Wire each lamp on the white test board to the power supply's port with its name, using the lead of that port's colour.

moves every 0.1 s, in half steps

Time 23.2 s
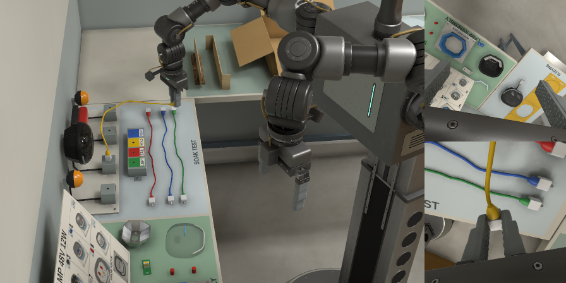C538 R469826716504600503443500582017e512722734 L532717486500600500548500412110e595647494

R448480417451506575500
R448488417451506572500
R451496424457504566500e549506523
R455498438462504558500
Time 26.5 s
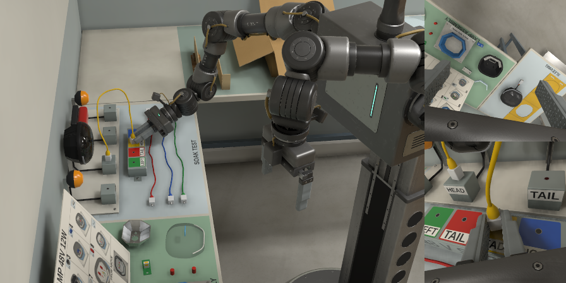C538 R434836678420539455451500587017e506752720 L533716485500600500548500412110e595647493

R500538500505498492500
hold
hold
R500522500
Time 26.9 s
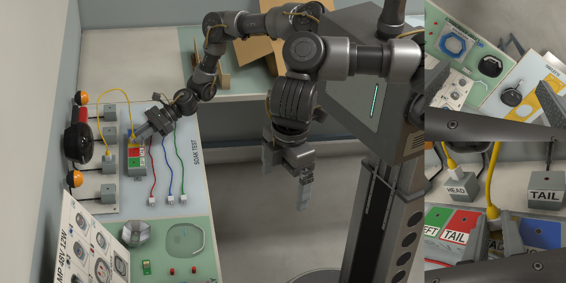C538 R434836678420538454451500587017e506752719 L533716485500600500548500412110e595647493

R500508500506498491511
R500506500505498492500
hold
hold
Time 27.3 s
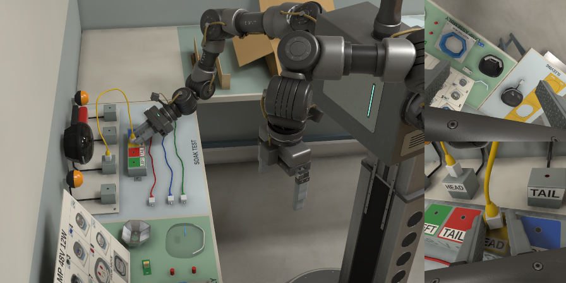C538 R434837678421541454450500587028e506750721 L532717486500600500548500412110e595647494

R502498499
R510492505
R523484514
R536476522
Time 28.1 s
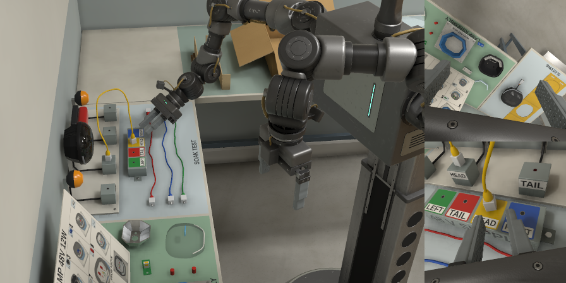C538 R442831685427550453445499584028e512736732 L532716486500600500548500412110e595647494

R507494555541460450500
R502496551546458449500
R500496552552456452500
R499494553558454453500
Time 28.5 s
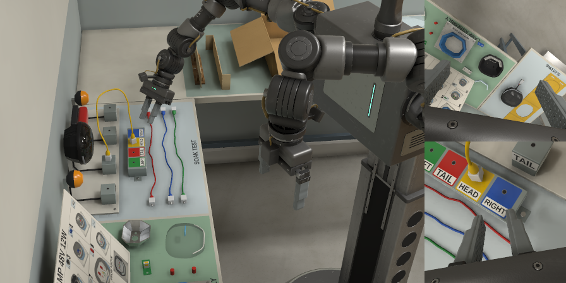C538 R443830697466585459422499562028e512726733 L532716486500600500548500412110e595647494

R499496553565454458500
R497494554570452462500
R498494556575452468500
R496494557578450473500e418504391
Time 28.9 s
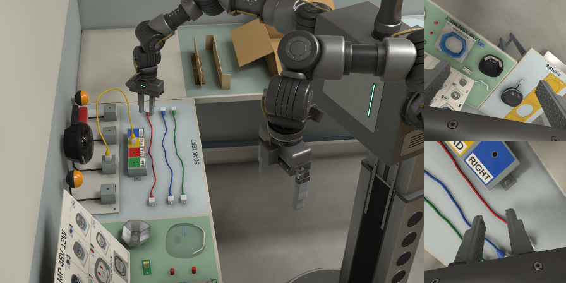C538 R443829708497600495406499534028e496724718 L532717486500600500548500412110e595647494

R498498559582450480500e434514398
R496502557580452487500e452532414
R496510557574456493500e471538433
R496520553560464497500
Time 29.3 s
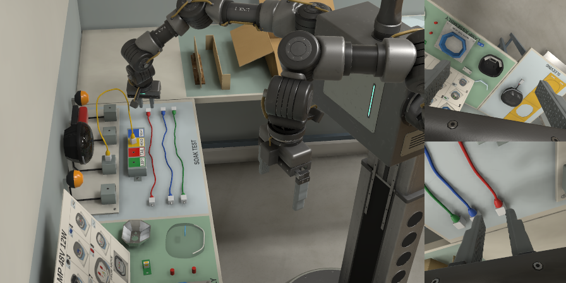C538 R443830719501589545400500502028e487729702 L532717486500600500548500412110e595647494

R497530543542474502500
R497534533523486502500
R499532520e505536492
R499522513503498501500
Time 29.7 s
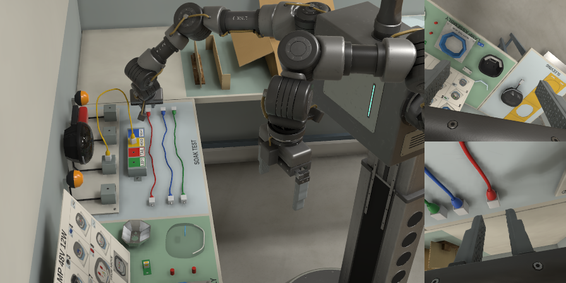C538 R443835726494579561400500490028e486736696 L532717486500600500548500412110e595647494

hold
hold
R501500497
hold
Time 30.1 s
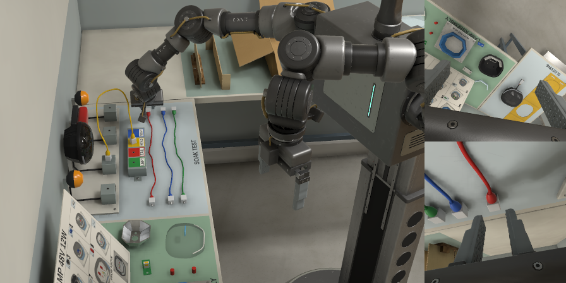C538 R443837727494579561401500490028e486738697 L532717486500600500548500412110e595647494

hold
hold
R500516507
R500532512
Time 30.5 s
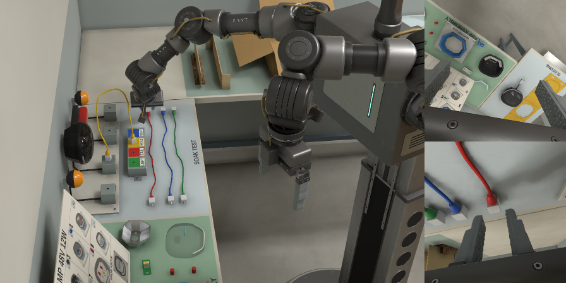C538 R443839727494579561401500490028e486738696 L532717486500600500548500412110e595647494

R501538516
R499532517
R499524520
R498520516500500500472
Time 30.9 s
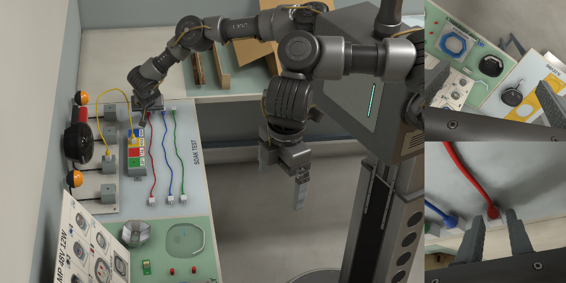C538 R442845731494579561401500490028e487744694 L532717486500600500548500412110e595647494

hold
R499504503
hold
hold
hold
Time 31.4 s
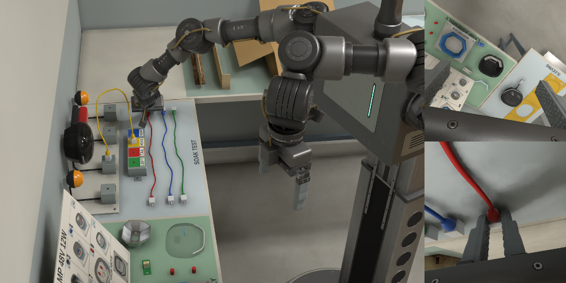C538 R442846731494579561401500490017e487746693 L532717486500600500548500412110e595647494

R501486502
R501470502498500501500
R500452500491506501500
R502442499478512500500
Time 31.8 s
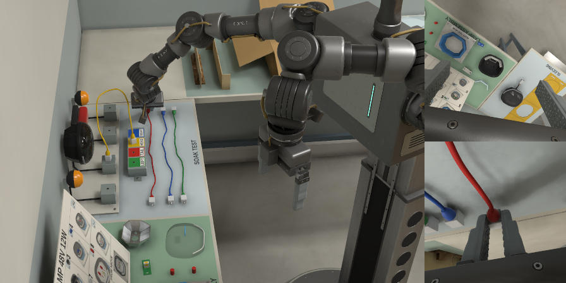C538 R442843732494579561401500490017e487741697 L532717486500600500548500412110e595647494

R504440500458522498500
R506442501438532500500
R507448500424538504500
R507450500420538509500
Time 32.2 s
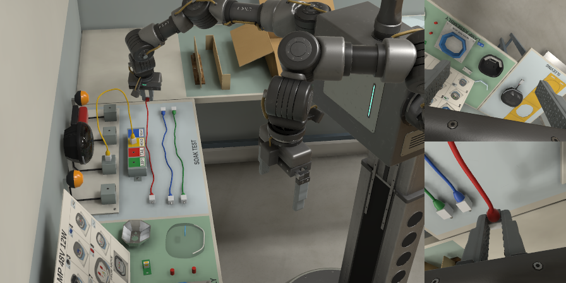C538 R443831731502594534400499507017e493730711 L532717486500600500548500412110e595647494

R509454496422538515500
R510458489422540520500
R500470478424540526500
R488480470427538531500
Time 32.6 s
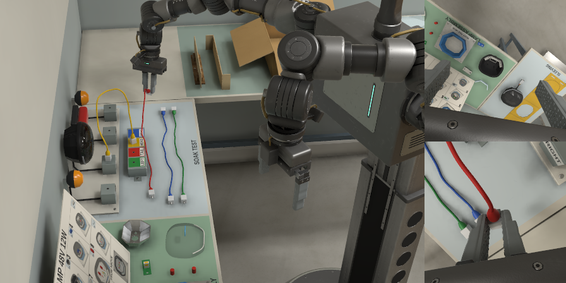C538 R444823730494598483406500533017e505727727 L532717486500600500548500412110e595647494

R482490469439532530500
R483494473449528528500
R482496476457524526500
R477498468460524526500
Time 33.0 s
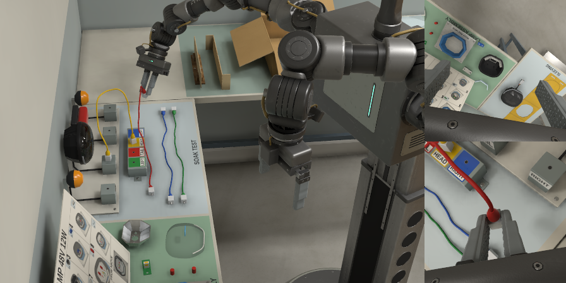C538 R440821724467580450416499554017e516728736 L532716486500600500548500412110e595647494

R464502452459524529500
R452506433468518523500
R441512419
R436512420
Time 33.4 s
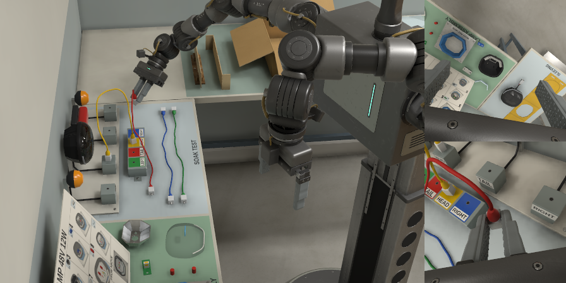C538 R432822713450563440423500564017e515736734 L532716486500600500548500412110e595647494

R440512427
R453508442
R466506458
R476504470
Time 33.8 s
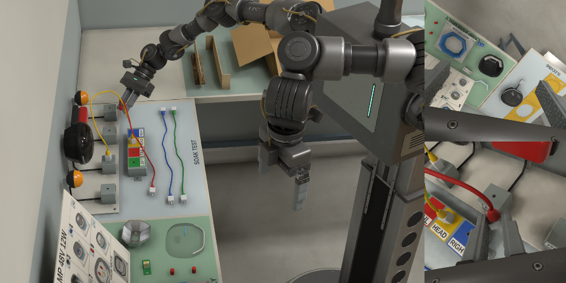C538 R422824701450563440423500564017e509740728 L532717486500600500548500412110e595647494

R481504479
R487502484
hold
hold
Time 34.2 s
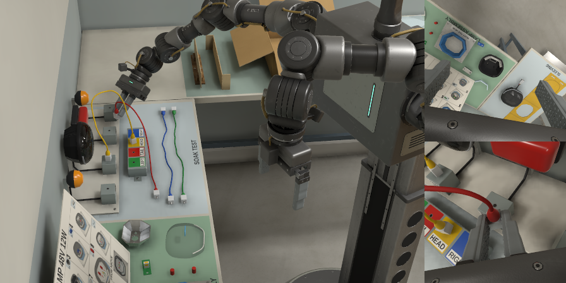C538 R419824697450563440423500564017e507741725 L532717486500600500548500412110e595647494

hold
hold
hold
hold
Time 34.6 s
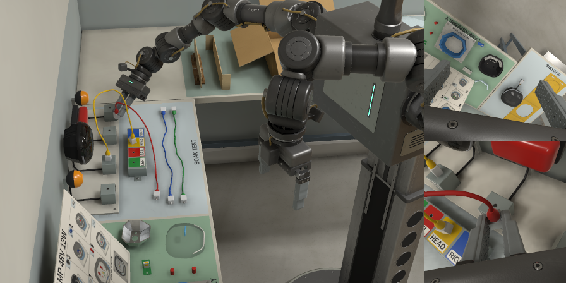C538 R419824698450563440423500564017e507741725 L532717486500600500548500412110e595647494

R495502492
R481506474
R469512460
R467514457
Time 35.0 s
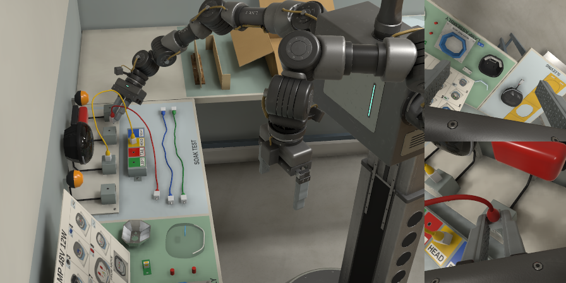C538 R416825694450562440423500564017e504743722 L532716486500600500548500412110e595647494

R474520467
R485528481
R496536493
R500538500
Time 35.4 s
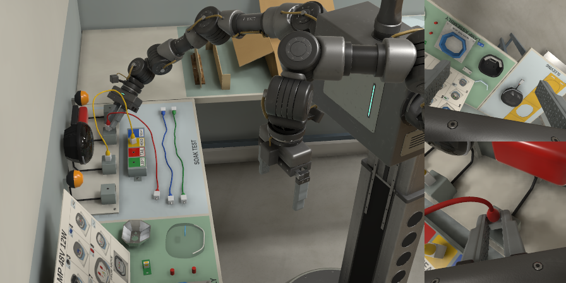C538 R412830689450563440423500564017e501749716 L532717486500600500548500412110e595647494

R500540500
R500544500502502499500
R500540500
R500544500
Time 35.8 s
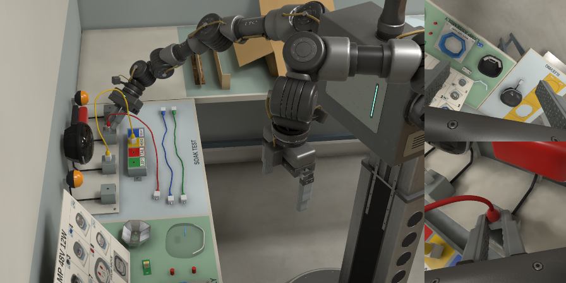C538 R413832689448560439423499564017e501754712 L533716485500600500548500412110e595647493

hold
hold
R500542500
hold
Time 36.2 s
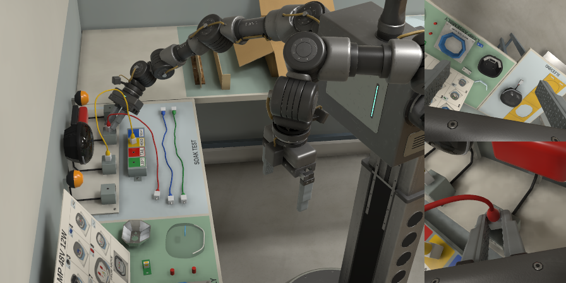C538 R413832689448559439423499564017e502755712 L534717485499600500548501412110e595647493

hold
R500540500
R500526500
R500514500505500492511
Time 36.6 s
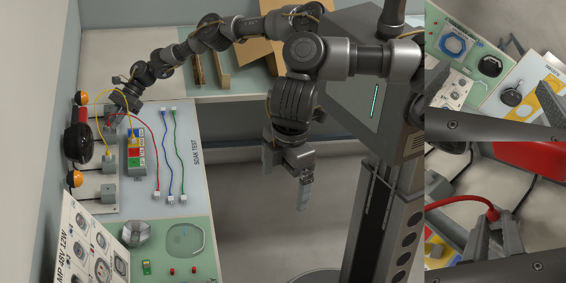C538 R413832689448560439424499564017e502754713 L533717485500600500548500412110e595647494

R500510500
hold
R499500498
R503498501
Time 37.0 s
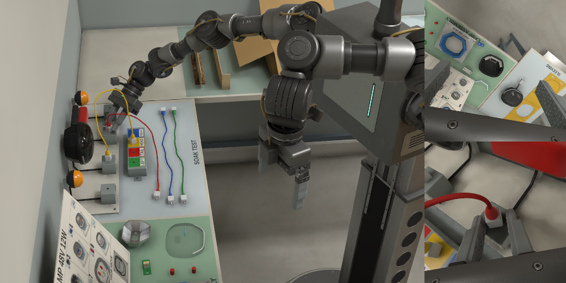C538 R412833689450562440423500564028e501752714 L532716486500600500548500412110e595647494

R509490506
R514478517
R521468529
R531462537
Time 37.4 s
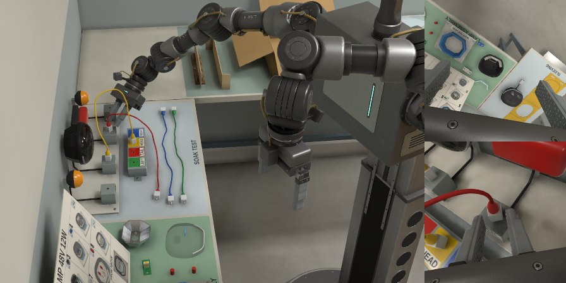C538 R416829693450562440423500564028e503747719 L532717486500600500548500412110e595647494

R548462555
R563466571
R582476583502502499500
R595486577504508495496
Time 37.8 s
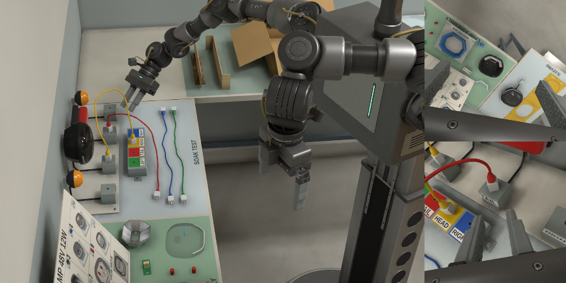C538 R426823705449563441424500565028e512738731 L532717486500600500548500412110e595647494

R593494533510520489500
R583500482515530483500
R573504440520542475500
R568506418524554463500
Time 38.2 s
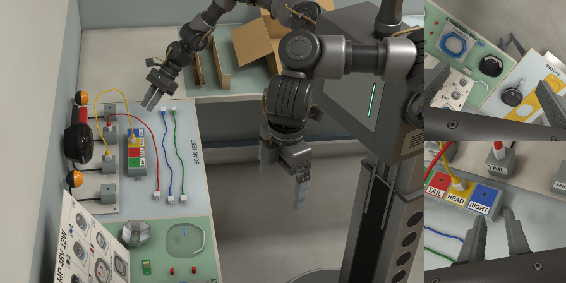C538 R443823705446573457438500578024e521724740 L532716486500600500548500412110e595647494

R561506406524564453500
R557508404523568447500
R551506405519570445500
R543506405512570445500
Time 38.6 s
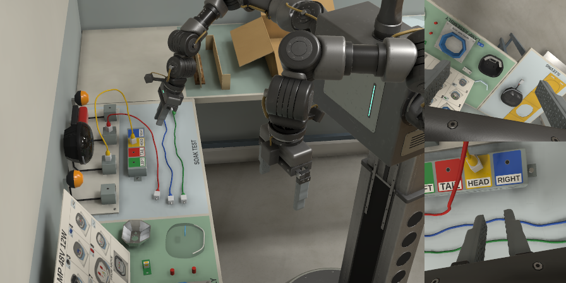C538 R456824685466594493483502599024e515727735 L532716486500600500548500412110e595647494

R537504400506572443500e392562389
R530506395498574442500e393546376
R522506390492576441500e406524377
R512508390484574442500e422504386
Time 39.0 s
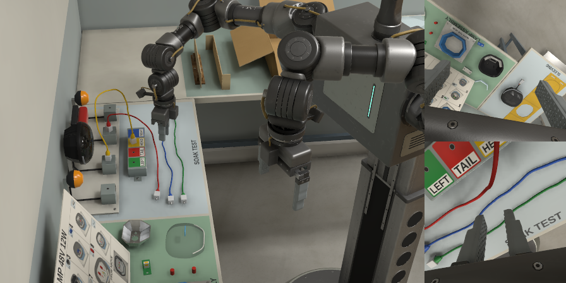C538 R461826668497600499526501596024e496736714 L532717486500600500548500412110e595648494

R501506387477574446500e438492400
R491506391470572450500e458506420
R486506390465572456500e477526443
R484508387458572461500
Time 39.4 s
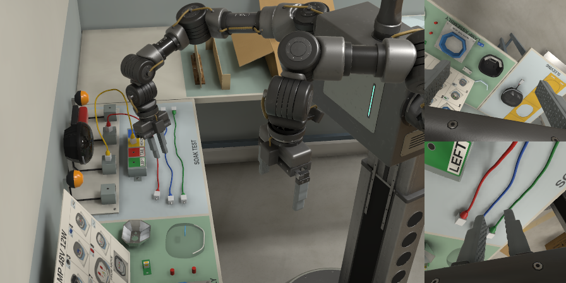C538 R459827644527592470574500567024e487738698 L532717486500600500548500412110e595647494

R484512384459566470500
R488522389464552478500
R491532406475534487500
R496538431487520494500
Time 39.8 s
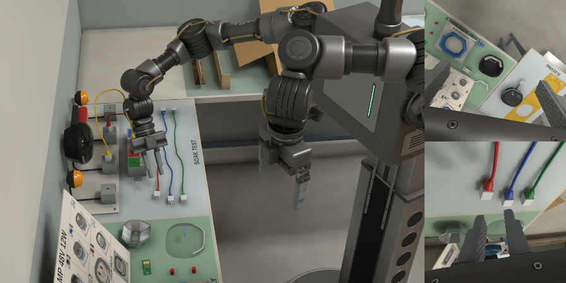C538 R457832624526579444591499541024e487748693 L532716486500600500548500412110e595647494

R499540455494510499500
R504534476
R502526489498500501500
R502514496
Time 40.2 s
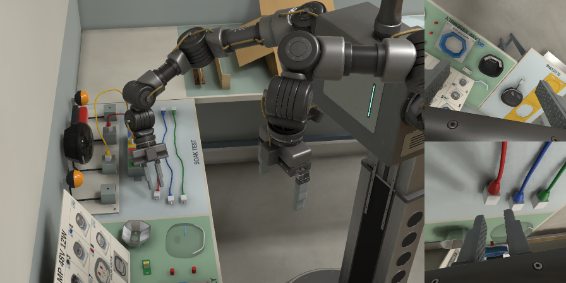C538 R457838619524578442592500539024e488753688 L532717486500600500548500412110e595647494

hold
hold
hold
R500506504500524500500
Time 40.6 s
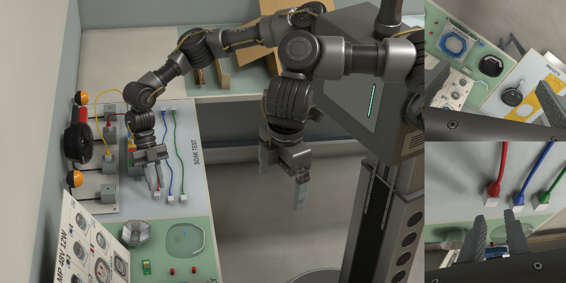C538 R457838619524578442593500538024e488754688 L532717486500600500548500412110e595647494

R499512510500546500500
R499516517500562500500
R498512516498564501500
R499518510498546501500
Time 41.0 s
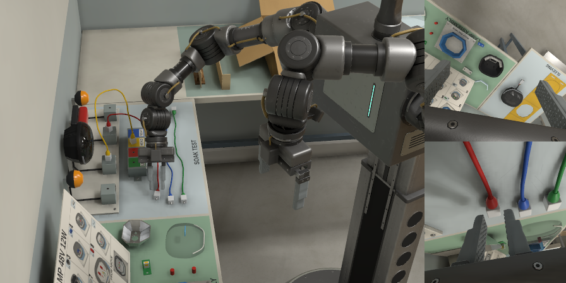C538 R457841622500578437600500499024e497759702 L532716486500600500548500412110e595647494

R498522501
R497524492
R498522489500500500476
R499514491
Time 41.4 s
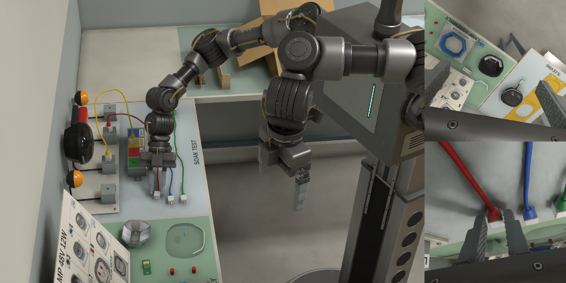C538 R457845621497578437600500495023e499762703 L532717486500600500548500412110e595647494

hold
R502502499
hold
hold
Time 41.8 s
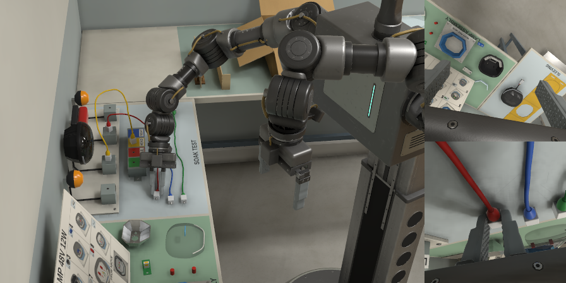C538 R457846620497578437600500495017e499762702 L532717486500600500548500412110e595647494

hold
hold
hold
R502486499
R502468499500498500500
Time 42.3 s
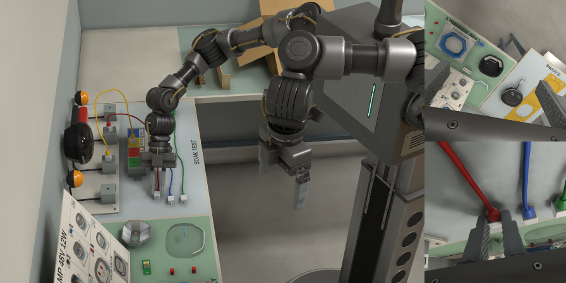C538 R457844620497578437600500495017e499762702 L532717486500600500548500412110e595648494

R499444503500488500500
R501432509500474500500
R499428520500448500500
R501438531502426499500
